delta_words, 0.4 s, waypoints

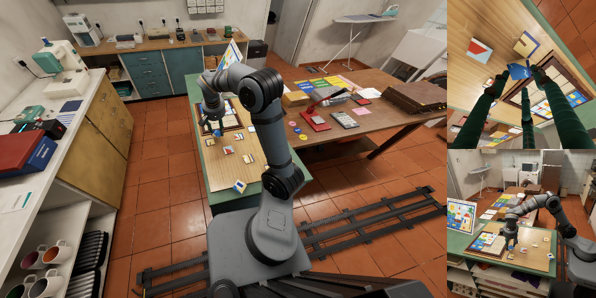R -30 570 573, 7 98 19, -99 10 -12, 57. Base. Head -10 52. Camera 647, 0 79 61, 100 0 0

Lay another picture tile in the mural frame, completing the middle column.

R left 68 down 1 away 148 tipaway 4 ccw 29 close 5 E500500
